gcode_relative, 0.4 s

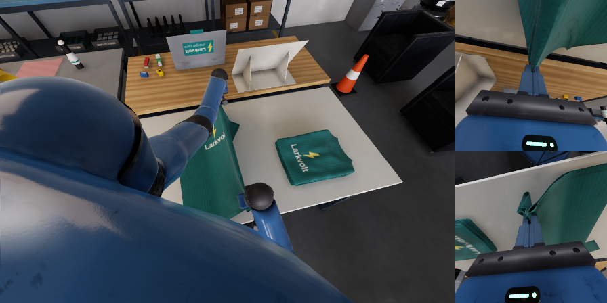R 283 63 160, 14 14 -98, -71 70 0, 4. L 715 500 158, 33 33 -89, -71 70 0, 4. Base. Head 32 60. Camera 87 36 863, 42 27 -87, 53 -85 0

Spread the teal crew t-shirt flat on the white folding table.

T1 G91 G1 X0.3 Y0.3 Z36.1 A0.0 B0.0 C0.0 S0.0
T2 G91 G1 X0.3 Y0.1 Z35.8 A0.0 B0.0 C0.0 S0.0
